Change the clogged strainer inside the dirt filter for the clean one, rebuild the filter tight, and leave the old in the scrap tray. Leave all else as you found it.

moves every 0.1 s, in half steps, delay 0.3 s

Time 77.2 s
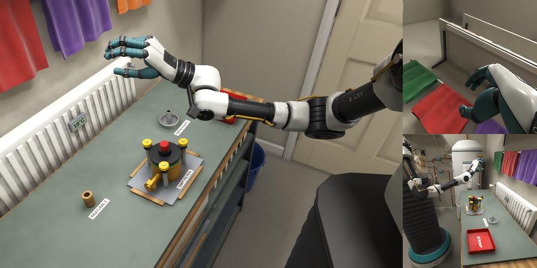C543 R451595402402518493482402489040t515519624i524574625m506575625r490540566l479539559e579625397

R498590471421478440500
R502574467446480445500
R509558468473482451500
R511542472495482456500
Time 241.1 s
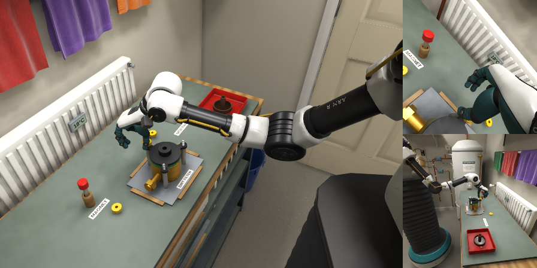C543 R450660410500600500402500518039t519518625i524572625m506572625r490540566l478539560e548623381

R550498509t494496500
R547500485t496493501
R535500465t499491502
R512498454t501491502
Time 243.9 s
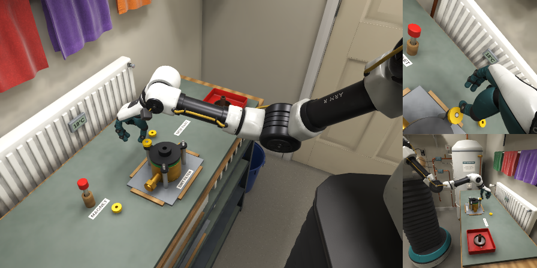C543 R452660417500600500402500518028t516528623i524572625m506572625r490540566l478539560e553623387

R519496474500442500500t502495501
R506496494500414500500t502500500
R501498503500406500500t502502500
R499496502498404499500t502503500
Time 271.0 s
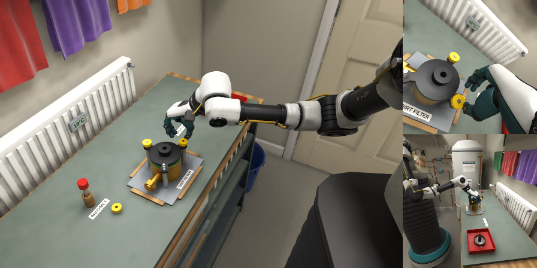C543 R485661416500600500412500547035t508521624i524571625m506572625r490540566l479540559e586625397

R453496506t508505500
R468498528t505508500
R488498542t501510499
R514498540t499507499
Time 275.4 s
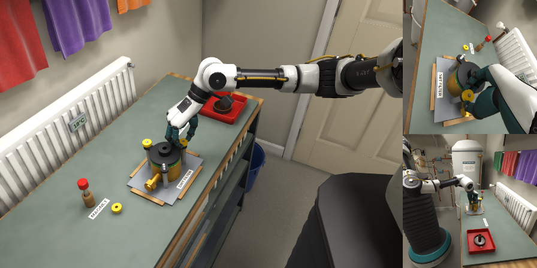C543 R488661413501600500409501458018t510532623i525562625m506566625r490540559l479540554e588606416

R496496503502594501500
R499498497500604500500t514518494i498491497m500490496r500501499
R498496495500614500500t514518494i497488496m500493498
R497496489500622500500t515518494m500497499r500501499
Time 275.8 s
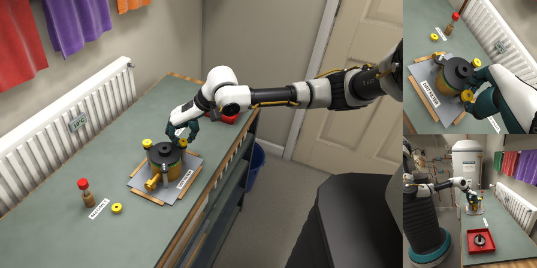C543 R488661414500600500401500516017t509532623i524564625m505562624r490541557l478541551e592616407

R495496488501624498500
R494496490501626498500i497487496m500499500r500501499
R491496491501600498500
R489496491501556498500t516515495
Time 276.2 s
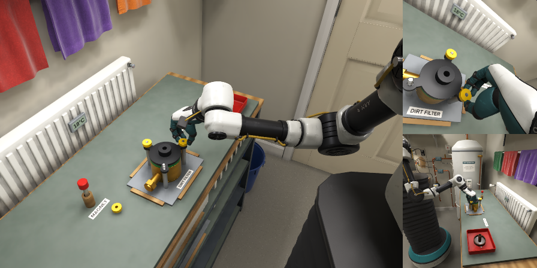C543 R488661414500600500442500582014t510533623i524565625m505559622r490542556l478541551e580633382

Rt509513496i499490497m500497499
R490494492500504500500t510509498i500492498m501499500
Rt510505500i500494499m501500501
Rt511503501i499495499m501501501
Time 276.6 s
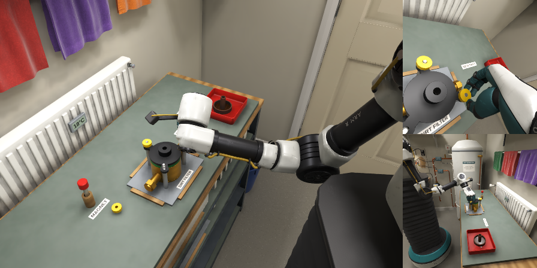C543 R489661414500600500484500599009t506536621i523564625m505558623r490543556l478541551e568635372

R490496492t510499501i499498499m500504501r500499502l500500501
R490496492t510491502i499504500m500509501r500498506l500499503
R490490492t510486502i500507500m500512501l501498507
R492482493t510487502i500507500m500509501r500499507l501499504
R497474496t504492501r500499505
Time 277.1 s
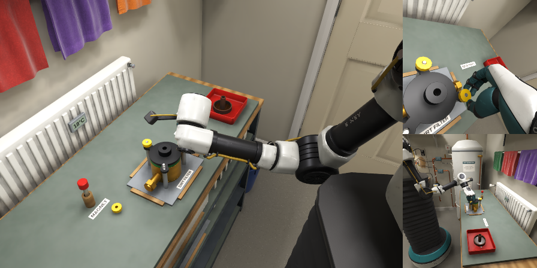C543 R488661414500600501484499599013t505535622i524565625m506561624r490542557l478541552e568635372

R499466497500496500500t501497500r500499503l500500502
R489466487500480500500m500501500r500500502
R474470472500460500500t499501500
R451478448498432499500l500500501
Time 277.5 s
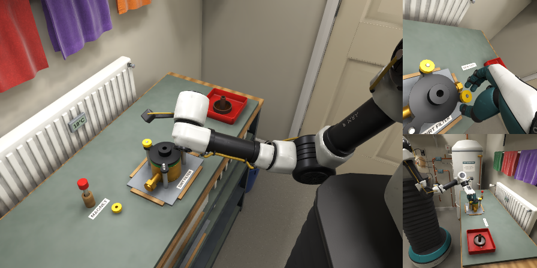C543 R487657413500600501483499599037t516520625i524572625m506572625r490540565l479540557e566634372

R435484432498410499500
R425492424500398500500
R424498423500394500500l501499501
R425508424499392502500
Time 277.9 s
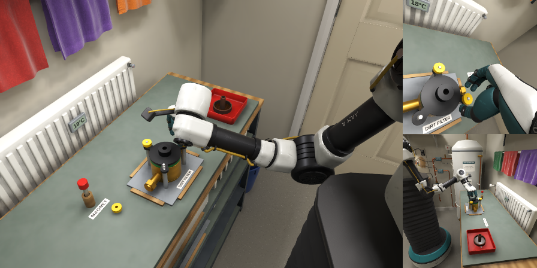C543 R480653406500600500453500588036t515521625i524572625m506572625r490540566l478540559e565635370

R424518426499394502500
R424530426499394502500
R424540423499394502500
R427552425499398502500
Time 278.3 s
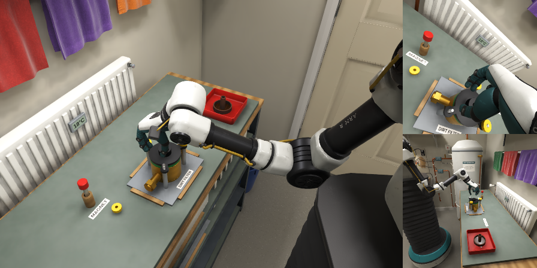C543 R464654390501600501404501527036t515521625i524572625m506572625r490540566l479539560e560633369

R431560430497402501500
R443564441497418501500
R454566454499436502500
R475558470499462502500
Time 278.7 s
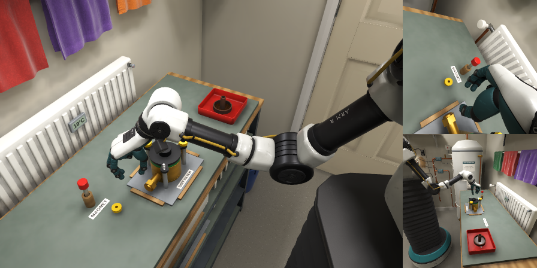C543 R449664376501600501409501459036t515521625i524572625m506572625r490540566l479539560e546627367

R493544484500482500500
R502524497
R504508497
hold
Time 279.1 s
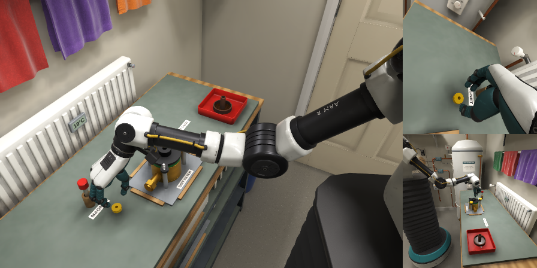C543 R443676370501600500426501433036t515521625i524572625m506572625r490540566l479539560e535620365

hold
hold
hold
hold
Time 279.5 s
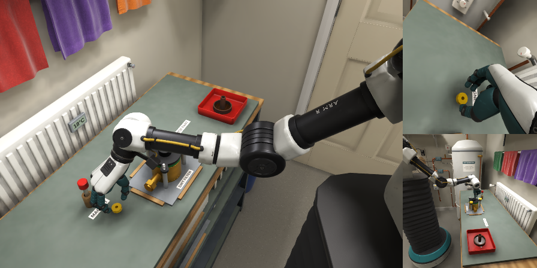C543 R443678370500600500426501433036t515521625i524572625m506572625r490540566l479539560e534620365

R504494497
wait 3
R502502501
R501508503499500502500
R501516503
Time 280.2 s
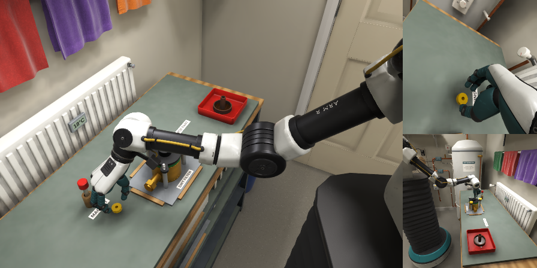C543 R443677370501600500426501433036t515521625i524572625m506572625r490540566l479539560e535620365

R500522500
R501522498
R502516497
R502510497
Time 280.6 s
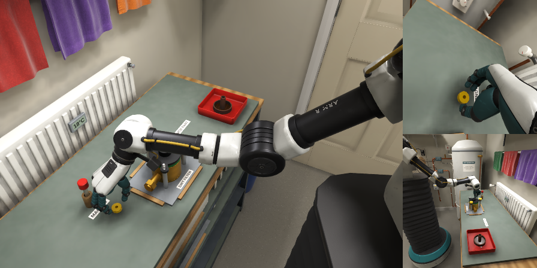C543 R443681370500600500426500433036t515521625i524572625m506572625r490540566l479539560e534619365

R501504498
hold
hold
hold
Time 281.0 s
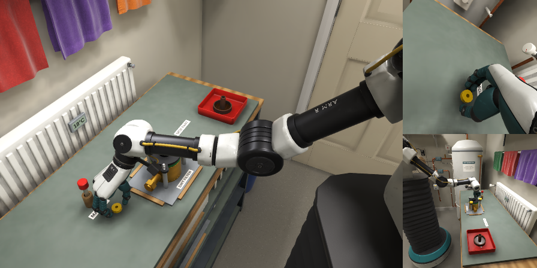C543 R443684370500600500426500433036t515521625i524572625m506572625r490540566l479539560e533619365

Rt500506500i500495500m500495500
R504496497
Rt500505500i500495500m500495500
Rt500505500i500495500m500495500
Rt500502500i500499500m500499500
Rt501509498i499496499m500496499r500500498l500501499
